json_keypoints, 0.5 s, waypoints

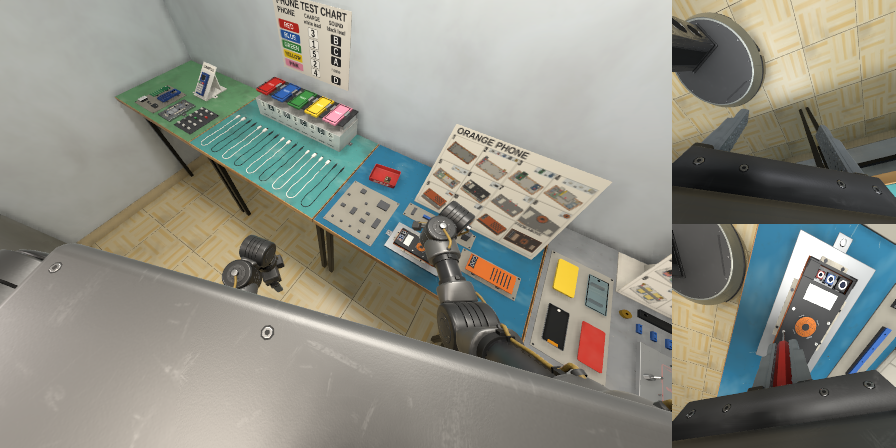R 533 -218 93, 0 -1 -100, 96 26 0, 16. L 309 287 63, 0 0 -100, 80 60 0, 94. Base. Camera 115 18 842, 50 13 -86, 26 -97 0
{"right": {"points": [533.3, -217.2, 212.6, 515.9, -222.6, 92.6, 550.5, -213.2, 92.5]}, "left": {"points": [308.7, 287.3, 183.5, 354.4, 321.9, 63.6, 263.4, 252.8, 63.4]}, "base": [0.0, 0.0, 0.000]}

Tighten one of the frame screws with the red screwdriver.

{"right": {"points": [530.8, -216.9, 210.4, 523.6, -209.7, 90.4, 537.5, -224.7, 90.4]}, "left": {"points": [308.9, 286.9, 183.5, 354.5, 321.2, 63.5, 263.5, 252.2, 63.6]}}
